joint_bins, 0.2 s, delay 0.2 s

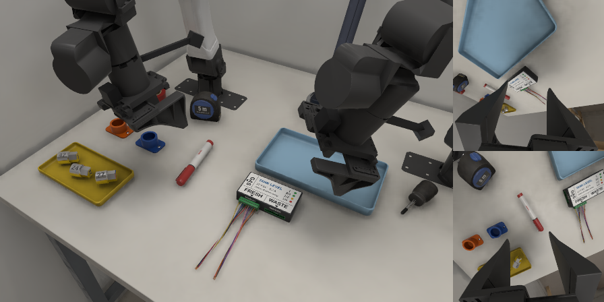R joints 10 15 87 83 81 24, 327 -206 133, -12 14 -98, 24 96 11, 75. L joints 37 -2 110 54 76 -16, 281 99 106, 9 -37 -92, 82 55 -14, 75. Camera 706 150 511, -63 -39 -68, -52 85 0

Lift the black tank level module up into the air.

139 120 139 125 121 148 255 124 133 137 109 108 88 255
